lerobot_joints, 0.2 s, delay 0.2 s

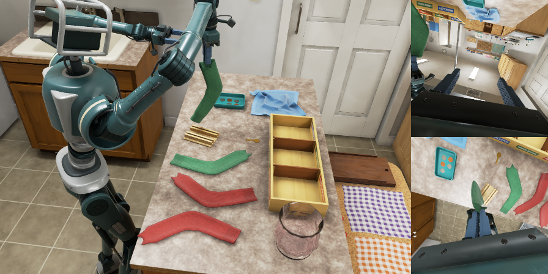R joints 141 27 -112 74 -48 106 53, 449 -166 316, 1 0 -100, -14 -99 0, 4. L joints 136 68 -137 115 -121 -11 -137, 535 191 249, 69 -73 -1, 73 69 1, 85. Torso joints 474. Base. Camera -170 -1175 900, 41 67 -62, 86 -51 1
{"right_j1.pos": 141.2, "right_j2.pos": 27.2, "right_j3.pos": -111.9, "right_j4.pos": 74.3, "right_j5.pos": -48.5, "right_j6.pos": 106.1, "right_j7.pos": 52.5, "right_grip.pos": 4, "left_j1.pos": 136.4, "left_j2.pos": 68.3, "left_j3.pos": -136.7, "left_j4.pos": 114.7, "left_j5.pos": -121.2, "left_j6.pos": -11.3, "left_j7.pos": -136.9, "left_grip.pos": 77, "t1.pos": 474.2, "forward.pos": 0.0, "left.pos": 0.0, "turn_left.pos": 0.0}

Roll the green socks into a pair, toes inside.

{"right_j1.pos": 151.8, "right_j2.pos": 34.8, "right_j3.pos": -116.9, "right_j4.pos": 90.0, "right_j5.pos": -42.1, "right_j6.pos": 103.6, "right_j7.pos": 88.2, "right_grip.pos": 5, "left_j1.pos": 136.4, "left_j2.pos": 68.3, "left_j3.pos": -136.7, "left_j4.pos": 114.7, "left_j5.pos": -121.2, "left_j6.pos": -11.2, "left_j7.pos": -137.0, "left_grip.pos": 77, "t1.pos": 474.3, "forward.pos": 0.1, "left.pos": 0.1, "turn_left.pos": 0.0}
